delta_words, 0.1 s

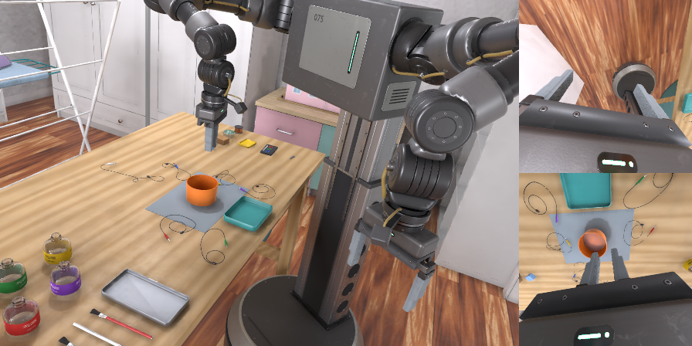R -78 471 1037, 1 100 0, -25 0 -97, 22. L 266 443 512, 0 100 0, -59 0 81, 110. Base. Camera 693, 6 46 88, 99 -13 0

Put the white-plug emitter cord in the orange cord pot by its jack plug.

R left 58 down 20 away 35 cw 20 L right 1 B500500500
